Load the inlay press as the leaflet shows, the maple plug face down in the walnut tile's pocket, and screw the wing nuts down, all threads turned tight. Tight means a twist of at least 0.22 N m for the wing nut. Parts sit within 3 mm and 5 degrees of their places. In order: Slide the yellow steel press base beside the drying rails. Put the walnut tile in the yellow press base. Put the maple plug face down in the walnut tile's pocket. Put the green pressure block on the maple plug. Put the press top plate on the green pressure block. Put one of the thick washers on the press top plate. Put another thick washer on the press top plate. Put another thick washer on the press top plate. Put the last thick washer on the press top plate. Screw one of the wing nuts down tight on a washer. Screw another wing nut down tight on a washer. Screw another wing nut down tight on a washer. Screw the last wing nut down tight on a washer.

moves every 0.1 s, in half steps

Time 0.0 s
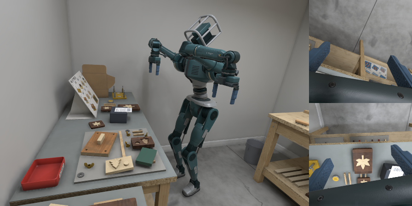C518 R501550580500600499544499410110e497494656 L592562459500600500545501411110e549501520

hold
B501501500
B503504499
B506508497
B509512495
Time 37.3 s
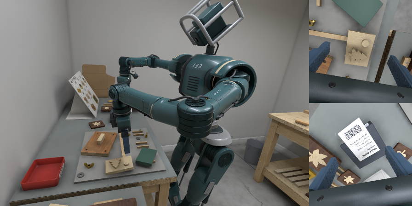C518 R454580515500600500473500404089e498528576 L474595396510599504526501403110e525541346

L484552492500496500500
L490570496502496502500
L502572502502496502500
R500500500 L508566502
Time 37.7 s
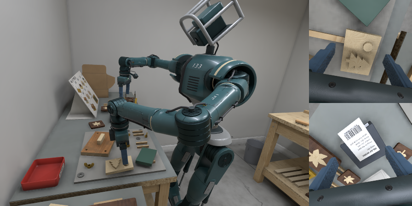C518 R454580515500600500473500404089e498528576 L472610396510599504529501404091e525547348

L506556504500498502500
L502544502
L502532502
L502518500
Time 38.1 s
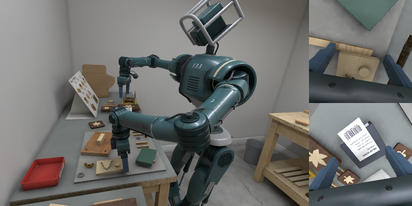C518 R454580515500600500473500404089e498528576 L473619396509600504529501404091e526551349

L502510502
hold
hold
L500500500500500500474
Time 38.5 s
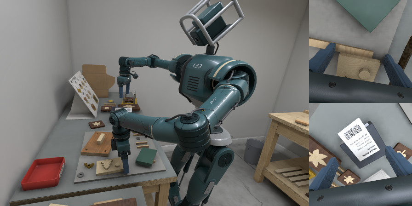C518 R454580515500600500473500404089e498528576 L473620396509600504529502404090e526552349

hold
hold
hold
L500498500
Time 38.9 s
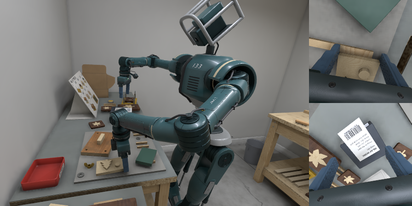C518 R454580515500600500473500404089e498528576 L473620396509600504529502404075e526552349

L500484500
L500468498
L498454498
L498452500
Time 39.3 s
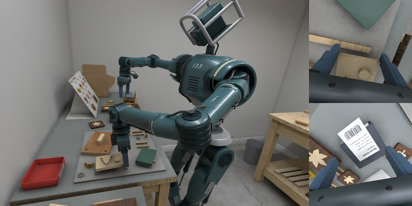C518 R454580515500600500473500404089e498528576 L473612396508600504529502404075e526549348

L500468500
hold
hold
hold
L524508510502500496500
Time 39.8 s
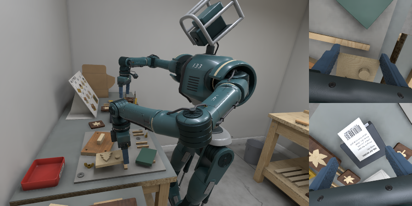C518 R454580515500600500473500404089e498528576 L473610396509600505529502404075e526548347

L546516516502500490500
L544528514502500488500
L526536508504500490500
L512532504
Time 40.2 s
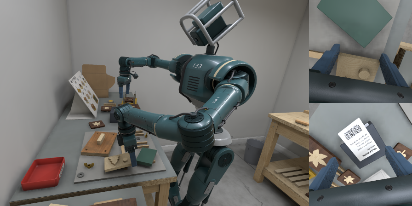C518 R454580515500600500473500404089e498528576 L481616399516598507530502404075e527551347

L504520502
L500510500500500500500
L500506500500500498517
hold
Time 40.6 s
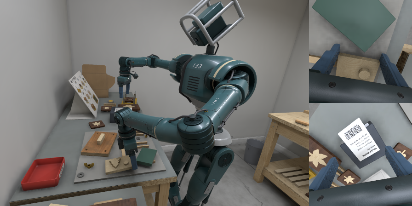C518 R454580515500600500473500404089e498528576 L482619399517598507530502404075e528552347

hold
hold
L498496500
L486484496498500504500
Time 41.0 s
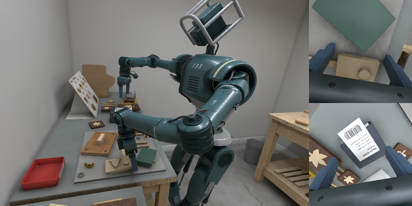C518 R454580515500600500473500404089e498528576 L481619399517598507530501404092e527552347

L474474492498500508500
L462482488498500510500
L456496484496498510500
L470500490
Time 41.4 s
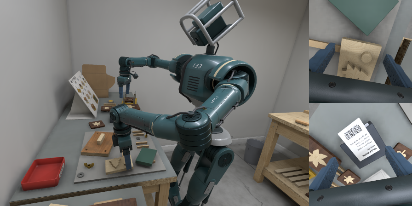C518 R454580515500600500473500404089e498528576 L474615396511599505530501405092e526550348

hold
hold
hold
L500504500500500504500
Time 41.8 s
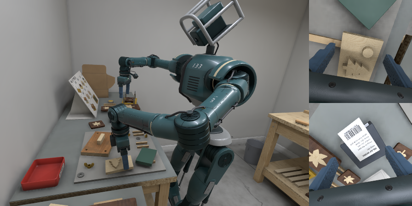C518 R454580515500600500473500404089e498528576 L473615396510599504530501405092e525550348

L500510502
L500518502500500504500
L502524502
L502520500500500500500
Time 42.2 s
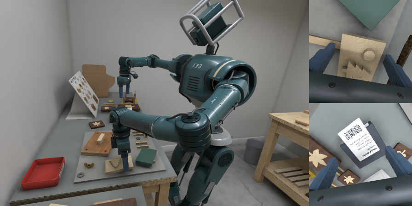C518 R454580515500600500473500404089e498528576 L473618396507600504530502405092e526552348

L500512500
hold
hold
L500500500500500500473
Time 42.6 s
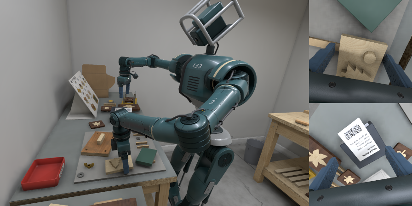C518 R454580515500600500473500404089e498528576 L473620396508600504530502405092e526552349

hold
hold
hold
hold
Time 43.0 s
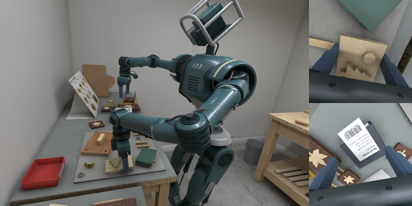C518 R454580515500600500473500404089e498528576 L473620396508600504530502405076e526552349

hold
L500496500
L500484500
L500468498
L500456498
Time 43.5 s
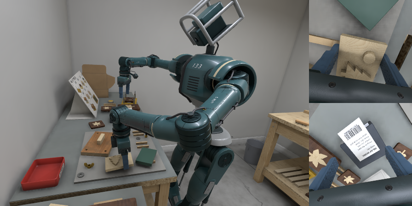C518 R454580515500600500473500404089e498528576 L473617396507600504530502405075e526551348

L500452500
L500468500
hold
hold
hold
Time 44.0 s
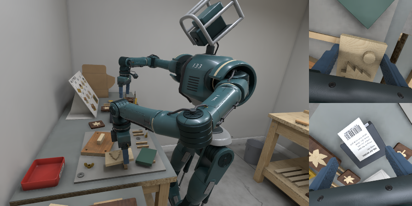C518 R454580515500600500473500404089e498528576 L473610396508600505530502405075e526548347

R520500468476492494507 L502488522514464502500
R537500436454484488500 L504476544526430502500
R547496422444480489500 L504470548534418498500
R549494417440480489500 L505470550536418494500
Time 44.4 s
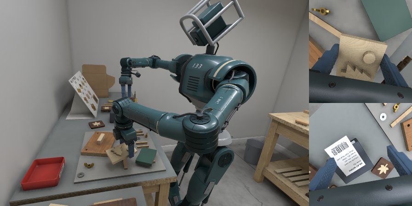C518 R459580507506598479480480404096e501529579 L474607402503598519560514421075e531550344

R549492417438482491500 L505470550538420486500e534512482
R549492419436482493500 L504470548540422480500e532510484
R549490419436484495500 L504468548544424476500e532512486
R549488419434484497500 L506468548544428472500
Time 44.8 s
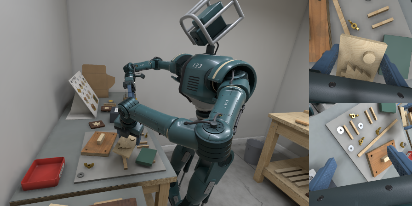C518 R471579487518574435491436424096e506532582 L475599414492586551596519482075e537553340

R549486419434486499500 L504466546546432466500
R545486428438490501500 L504468544546438462500
R531488450456494500500 L502478530534458472500
R518492472474498500500 L502486516518478484500
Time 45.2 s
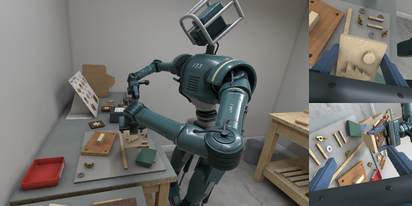C518 R479576472524542412496410456096e507536582 L475593422485569570596494527075e543556339

R512496482484498500500 L502490510512488488500
R510498484486498500500 L502492510510488488500
R512496484486498500500e502524498 L500494510510488490500
R512496482486498500500e510548498 L500494510512488490500
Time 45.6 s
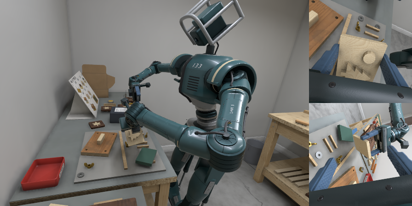C518 R481575468525531408497406467096e506540581 L476591424484564575592483535075e544557339

R512498484486498500500e514556496 L502492510512488490500
R510498486486500500500e516552496 L502492510512488490500
R510496486486500502500e518554494 L502492510512488490500
R514494478480498502500e524578484 L502488516516486482500
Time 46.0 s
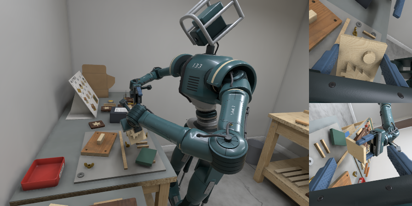C518 R484574465526522406498403477096e509552580 L476590427481559579587472541075e546559339

R518492470472498500500e536602472 L502480522524480474500
R520492466470500500500e548616460 L502480524530476470500
R518494472474502502500e550604455 L504478526534474466500
R510498484484502500500e532558472 L504470532544472454500
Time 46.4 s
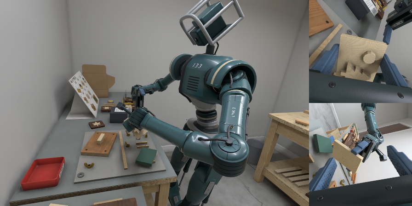C518 R487573459526504404499400495096e518574572 L476586431479547586573449546075e548561339

Re510518490 L506464540551470441500
L506462542555474435500
L506460540557478435500
L506460538557484435500
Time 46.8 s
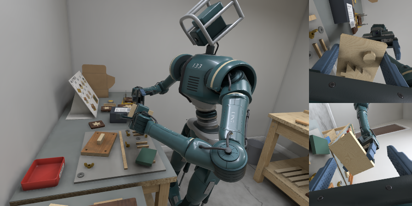C518 R488573458526500403499400500096e520577571 L478579439476521595533410528075e550568342

L506464534551492441500
L502480518530496468500
L500494506510500490500
hold
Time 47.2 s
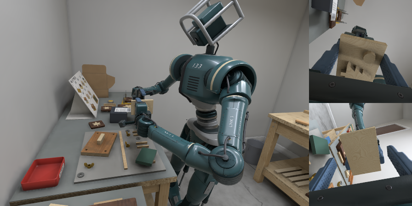C518 R488573458526500403499400500096e520576571 L479573445473500596500400500075e551574345

hold
R516498476502500500500e504518484
R530496454504502498500e506534470
R526496454e506538466
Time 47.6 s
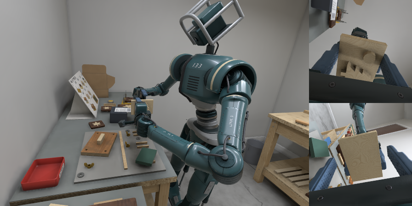C518 R491572453525501403498400498096e520580568 L479573445474500597500400500075e551574345

R514498468e498526474
R504500480
R502500490
hold
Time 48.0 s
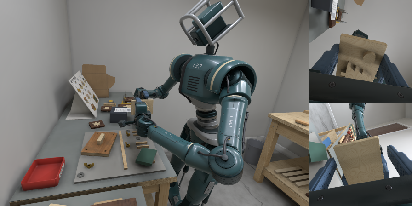C518 R493572448525501403498400498096e520584564 L479573445474500597500400500075e551574345

hold
R500502500500500500469
hold
R500500500
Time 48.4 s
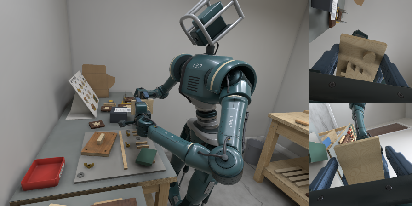C518 R493572448525501403498400498086e520584564 L479573445474500597500400500075e551574345

hold
hold
hold
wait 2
L500502500498500500517
